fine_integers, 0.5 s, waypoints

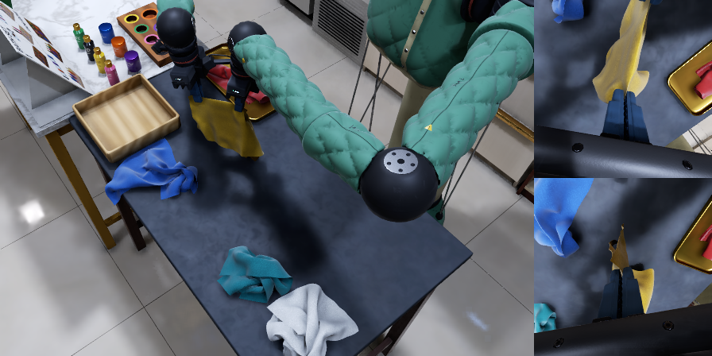R 673 -162 196, -9 10 -99, -74 -67 0, 2. L 598 -78 196, 9 -10 -99, -74 -67 0, 2. Base. Camera 992 712 1104, -30 -50 -81, -86 51 0
67294,-16163,19600,-28180,12475,1970,200,59770,-7812,19623,28167,-12502,1957,189,0,0,0

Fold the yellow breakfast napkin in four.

66703,-24130,19303,-26829,15003,1943,392,60574,-14552,19405,26799,-15031,1885,320,1,2,-7
